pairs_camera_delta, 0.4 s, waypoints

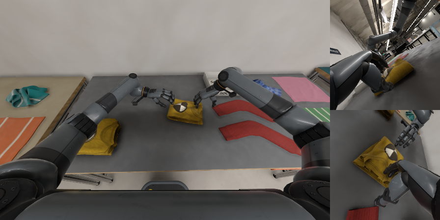R 247 -29 678, 18 63 76, -97 0 23, 80, tips 17 -2 124, 28 94 125, 6 95 124, -17 95 121. L 18 -39 672, 70 55 46, -68 31 66, 50, tips 17 -13 124, 27 -80 124, 6 -80 125, -16 -80 121. Base. Head 0 52. Camera 1357, 0 -62 -79

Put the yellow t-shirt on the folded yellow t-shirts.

R: position x=-2 y=+3 z=+4 rotation rx=+0.0 ry=+1.2 rz=-0.9 grip=-1 thumb thumb_x=+0 thumb_y=+1 thumb_z=+0 index index_x=+0 index_y=+0 index_z=+0 middle middle_x=+0 middle_y=+0 middle_z=+0 ring ring_x=+0 ring_y=+0 ring_z=+0 | L: position x=+7 y=+3 z=+1 rotation rx=+0.0 ry=+0.3 rz=+0.4 grip=+1 thumb thumb_x=+0 thumb_y=+0 thumb_z=+0 index index_x=+0 index_y=+0 index_z=+0 middle middle_x=+0 middle_y=+0 middle_z=+0 ring ring_x=+0 ring_y=+0 ring_z=+0 | head pan=+0.1 tilt=+0.0
